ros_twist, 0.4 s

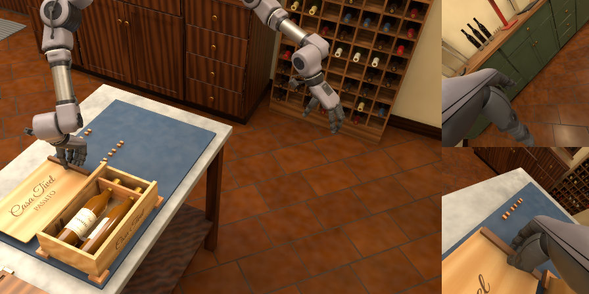R 49 -606 48, 7 -20 -98, -32 92 -21, 9, tips 15 32 125, 21 56 126, 5 56 125, -11 53 123, -29 52 110. L 617 15 160, 0 0 -100, -100 0 0, 96, tips 15 12 123, 26 -105 124, 5 -106 125, -16 -106 122, -40 -102 103. Base. Camera 1063 -1147 1115, -44 59 -68, 78 63 5

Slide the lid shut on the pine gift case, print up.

right_twist: {linear: {x: 0.000, y: 0.000, z: 0.007}, angular: {x: -0.01, y: -0.01, z: 0.00}}
right_gripper: {position: 0.000}
right_thumb: {thumb_x: 0.000, thumb_y: 0.000, thumb_z: 0.000}
right_index: {index_x: 0.000, index_y: 0.000, index_z: 0.000}
right_middle: {middle_x: 0.000, middle_y: 0.000, middle_z: 0.000}
right_ring: {ring_x: 0.003, ring_y: -0.006, ring_z: -0.001}
right_little: {little_x: 0.000, little_y: 0.000, little_z: 0.000}
left_twist: {linear: {x: 0.000, y: 0.000, z: 0.000}, angular: {x: 0.00, y: 0.00, z: 0.00}}
left_gripper: {position: 0.096}
left_thumb: {thumb_x: 0.000, thumb_y: 0.000, thumb_z: 0.000}
left_index: {index_x: 0.000, index_y: 0.000, index_z: 0.000}
left_middle: {middle_x: 0.000, middle_y: 0.000, middle_z: 0.000}
left_ring: {ring_x: 0.000, ring_y: 0.000, ring_z: 0.000}
left_little: {little_x: 0.000, little_y: 0.000, little_z: 0.000}
cmd_vel: {linear: {x: 0.000, y: 0.000}, angular: {z: 0.000}}
